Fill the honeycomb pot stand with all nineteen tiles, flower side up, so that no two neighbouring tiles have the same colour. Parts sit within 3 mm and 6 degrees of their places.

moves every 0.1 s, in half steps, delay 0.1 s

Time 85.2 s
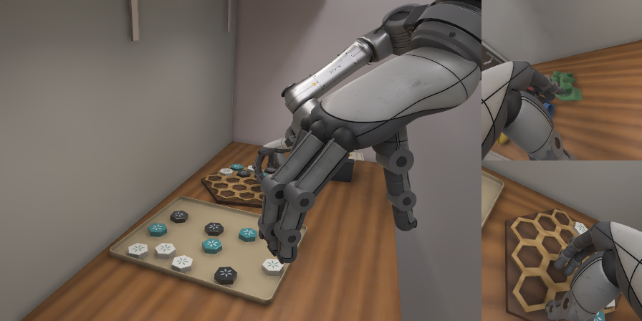C521 R525612503499600500421500562045t514520634i526581636m507581636r489543570e607506516 L522540323500600500595500532104t509510633i525388635m506387635r489387631e588507253

R500496407498462501500
R500498407498462501500
R501498409500462500500
R500496410500462500500
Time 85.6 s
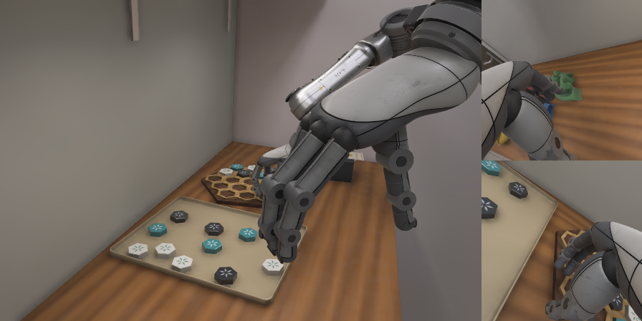C521 R524613484499600500408499538045t514520634i526581636m507581636r489543571e605509516 L522540323500600500595500532104t509510633i525388635m506387635r489387631e588507253

R498496408500460500500
R500498407497460500500
R500498410497462500500
R500498410500462500500
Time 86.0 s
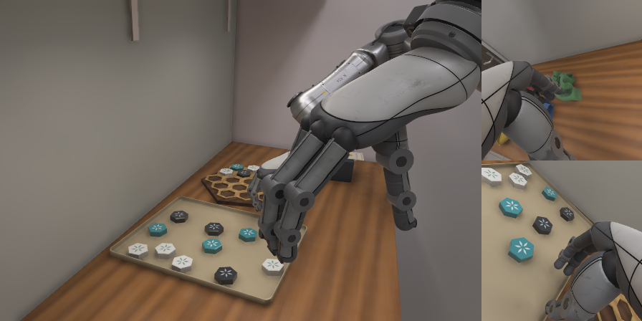C521 R523612465500600499401500511045t514520634i526581636m507581636r489543571e603517515 L522540323500600500595500532104t509510633i525388635m506387635r489387631e588507253

R498498408500462500500
R500498407500460500500
R500498407498460501500
R500498407497462500500e471558485
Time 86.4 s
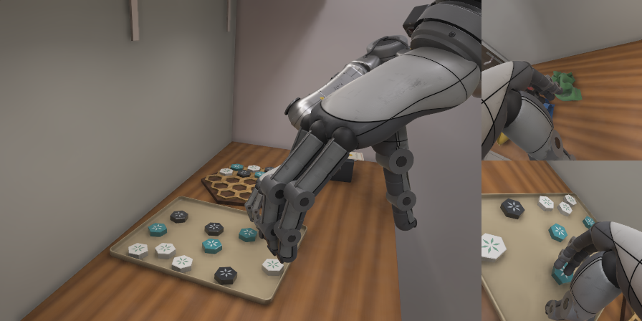C521 R522613446500600500402500482045t514520634i526581636m507581636r489543571e597526514 L522540323500600500595500532104t509510633i525388635m506387635r489387631e588507253

R500502410499462498500
R500504414500462500500
R498506421498464501500
R500508440498472501500
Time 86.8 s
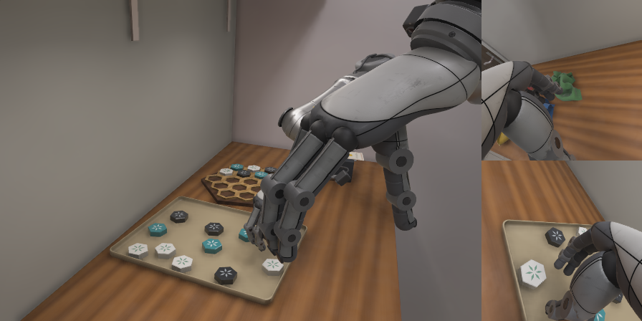C521 R522614428500600500410500457045t514520634i526581636m507581636r489543571e590537509 L522540323500600500595500532104t509510633i525388635m506387635r489387631e588507253

R501510462498480501500
R504506482
R504500495
R504498499500500500500
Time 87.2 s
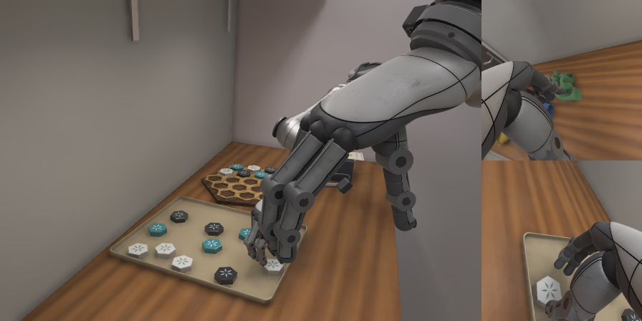C521 R522615423500600500414500449045t514520634i526581636m507581636r489543571e588540507 L523539323500600500595500532104t509510633i525388635m506387635r489387631e588507253

hold
R502500499
R502512499
R503524500
R503526500
